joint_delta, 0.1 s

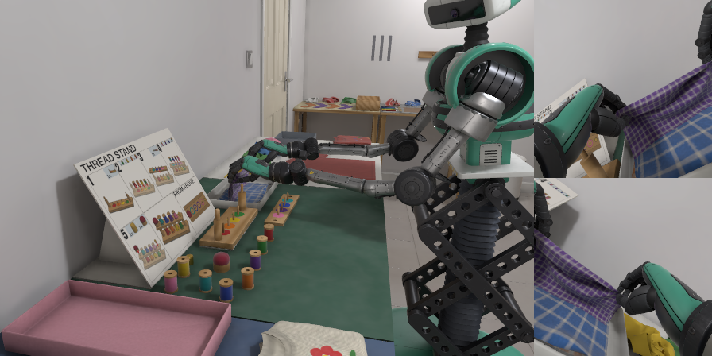R joints 30 9 -20 73 -22 -10 40, 711 -124 91, 73 15 -67, 67 9 74, 0, tips 16 42 122, 21 56 125, 4 55 125, -12 52 122, -28 54 109. L joints 30 0 -18 70 -44 -11 54, 712 75 90, 74 -13 -66, -66 6 -75, 0, tips 16 -43 122, 21 -56 125, 4 -56 124, -12 -52 122, -28 -55 109. Torso joints 254. Base. Camera 331 1307 496, 21 -93 -30, -97 -22 1

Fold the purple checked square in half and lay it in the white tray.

R496536458528509456540500t501511495i500492497m500496498l500500500 L499548438526536451531501t501492497i500507497m500501499r500499500l500500500 B500500500
